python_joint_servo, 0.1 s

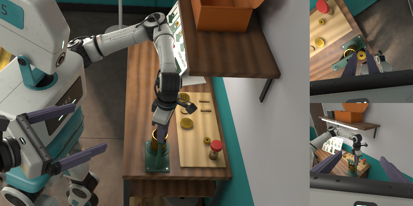R joints 73 55 4 122 -64 86 19, 330 -170 535, 46 85 -27, 87 -49 -7, 128. L joints 115 31 -100 97 -68 91 65, 445 118 224, 0 0 -100, 1 -100 0, 27. Torso joints 393. Base. Camera 624 -578 1154, -21 65 -73, 93 37 7
right.servo_j([1.267, 0.965, 0.064, 2.132, -1.120, 1.505, 0.337])
right.gripper.move(0.128)
left.servo_j([2.013, 0.532, -1.746, 1.702, -1.190, 1.583, 1.142])
left.gripper.move(0.027)
torso.move(0.393)
base.move(0.000, 0.000, 0.000)

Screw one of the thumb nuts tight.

right.servo_j([1.266, 0.965, 0.063, 2.135, -1.121, 1.504, 0.338])
left.servo_j([1.978, 0.546, -1.703, 1.708, -1.216, 1.606, 0.671])
left.gripper.move(0.000)
